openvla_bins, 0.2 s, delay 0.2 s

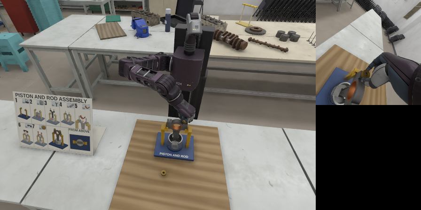R 124 66 753, -1 73 68, 93 25 -26, 10, tips 12 23 104, 13 55 105, 5 36 60, -8 34 53, -18 33 49. Base. Camera 789, 0 -74 -68

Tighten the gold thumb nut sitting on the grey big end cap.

128 128 128 129 189 185 0 128 130 127 128 126 127 128 128 127 128 128 127 128 128 127 128 128 128
